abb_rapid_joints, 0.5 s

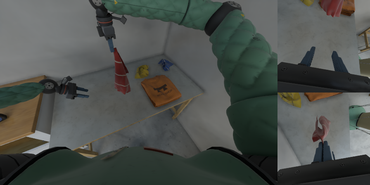R joints 98 15 -83 103 -81 97 -24, 647 158 1280, 0 0 -100, -91 -41 0, 2. L joints 97 91 -123 127 110 -33 -52, 544 393 997, 28 -65 -71, -91 -40 0, 50. Torso joints 803. Base. Head 0 53. Camera 137 7 1553, 60 0 -80, 0 -100 0
T_ROB_R: MoveAbsJ [97.8,14.6,-83.1,103.4,-81.0,96.6,-24.4], vmax, fine, tool0;
T_ROB_R: g_MoveTo 1.9;
T_ROB_L: MoveAbsJ [96.6,91.3,-122.6,126.8,110.0,-33.3,-52.1], vmax, fine, tool0;
T_ROB_L: g_MoveTo 50.3;
Set_torso [802.6];
Set_base [0.0,0.0,0.0];
Set_head [0.0,52.7];

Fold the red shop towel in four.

T_ROB_R: MoveAbsJ [97.8,14.6,-83.1,103.4,-81.0,96.6,-24.3], vmax, fine, tool0;
T_ROB_R: g_MoveTo 0.0;
Set_head [-0.1,52.6];
